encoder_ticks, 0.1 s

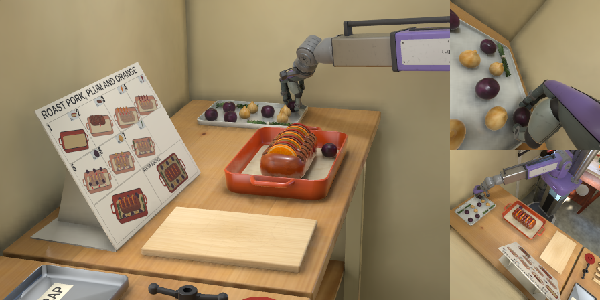R joints 14 82 169 -28 -45 29, 778 -234 29, 0 -19 -98, 85 -52 10, 33, tips 15 21 121, 23 67 123, 7 70 123, -8 30 74, -17 31 65. Torso joints 672. Base. Camera -222 1684 648, 51 -79 -33, -84 -54 -2
2202,2976,169,1728,1535,2379,33,15,21,121,23,67,123,7,70,123,-8,30,74,-17,31,65,672,0,0,2048

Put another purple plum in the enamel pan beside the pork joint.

2202,2976,169,1728,1535,2379,18,16,30,120,23,62,122,7,67,122,-8,29,69,-16,30,62,672,0,0,2048
